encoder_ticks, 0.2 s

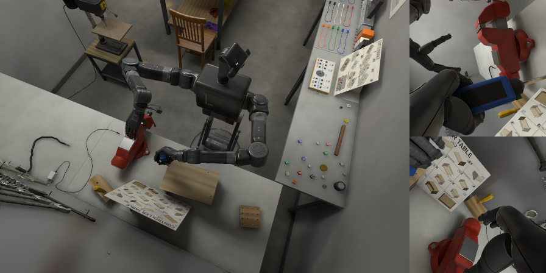R joints 121 73 -94 124 78 -89 46, 400 -329 333, 0 -17 -99, 100 0 0, 96, tips 15 -12 123, 21 105 124, 4 106 125, -13 107 121, -28 104 102. L joints 103 19 -102 91 123 -16 -92, 510 -145 301, 70 -50 -50, 57 82 -1, 4, tips 11 -35 122, 20 -61 123, 5 -46 122, -12 -54 120, -28 -55 109. Torso joints 373. Base. Camera 710 220 1380, -37 -17 -91, -41 91 -1
3429,2877,977,3455,2934,1037,2567,96,15,-12,123,21,105,124,4,106,125,-13,107,121,-28,104,102,3223,2264,888,3086,3448,1862,996,4,11,-35,122,20,-61,123,5,-46,122,-12,-54,120,-28,-55,109,373,0,0,2048

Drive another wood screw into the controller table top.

3428,2876,977,3453,2934,1037,2566,96,16,-12,123,21,106,124,4,106,125,-13,107,122,-28,105,102,3197,2266,897,3084,3447,1851,972,0,20,-69,105,20,-44,117,5,-42,120,-12,-51,119,-28,-55,109,373,0,0,2048
